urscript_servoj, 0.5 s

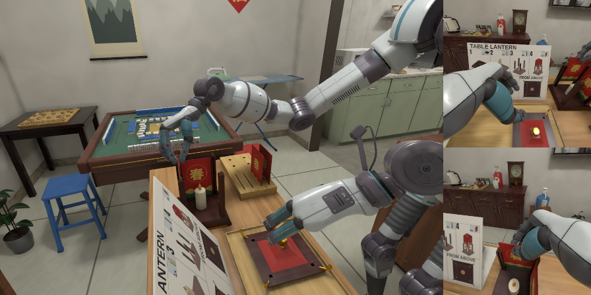R joints 52 26 -18 85 46 -67 30, 863 -204 234, 7 51 -85, 100 -8 3, 0, tips 21 49 153, 33 67 155, 9 69 154. L joints 42 45 -39 120 31 -65 78, 663 111 207, 14 -53 -84, -97 -24 -1, 57, tips 22 -20 153, 30 -97 154, 5 -97 154. Torso joints 538. Camera 888 447 576, -22 -87 -44, -97 26 -3
servoj([0.9068, 0.4554, -0.3087, 1.4790, 0.8032, -1.1771, 0.5234]) # right
rq_move(255) # right
set_thumb([0.021, 0.049, 0.153]) # right
set_index([0.033, 0.067, 0.155]) # right
set_middle([0.009, 0.069, 0.154]) # right
servoj([0.7352, 0.7784, -0.6839, 2.0964, 0.5398, -1.1311, 1.3640]) # left
rq_move(134) # left
set_thumb([0.022, -0.020, 0.153]) # left
set_index([0.030, -0.097, 0.154]) # left
set_middle([0.005, -0.097, 0.154]) # left
set_torso([0.538])

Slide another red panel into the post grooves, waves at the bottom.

servoj([0.8606, 0.4432, -0.3122, 1.4419, 0.7945, -1.1060, 0.4877]) # right
set_thumb([0.022, 0.054, 0.151]) # right
set_index([0.032, 0.063, 0.153]) # right
set_middle([0.008, 0.065, 0.153]) # right
servoj([0.7347, 0.7785, -0.6840, 2.0959, 0.5398, -1.1303, 1.3639]) # left
rq_move(132) # left
set_thumb([0.022, -0.019, 0.153]) # left
set_index([0.030, -0.096, 0.154]) # left
